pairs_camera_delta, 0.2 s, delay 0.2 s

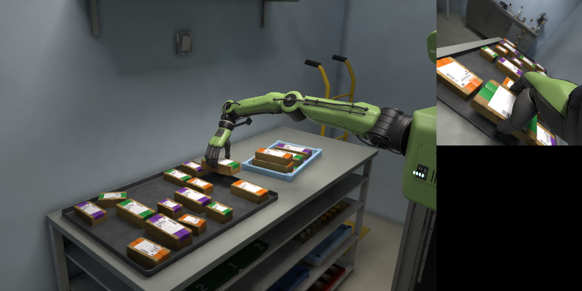R 11 70 1537, 2 95 31, -59 26 -76, 61, tips 16 8 125, 21 84 125, 4 84 125, -13 84 122. Base. Camera 1438, 2 -94 -34

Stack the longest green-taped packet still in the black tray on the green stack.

position x=+38 y=-53 z=+16 rotation rx=+0.1 ry=-8.0 rz=-1.8 grip=-15 thumb thumb_x=+0 thumb_y=+16 thumb_z=-1 index index_x=+0 index_y=-9 index_z=-1 middle middle_x=+0 middle_y=-5 middle_z=-1 ring ring_x=+0 ring_y=-3 ring_z=+0 | base forward=+0 left=+0 turn_left=+0.0
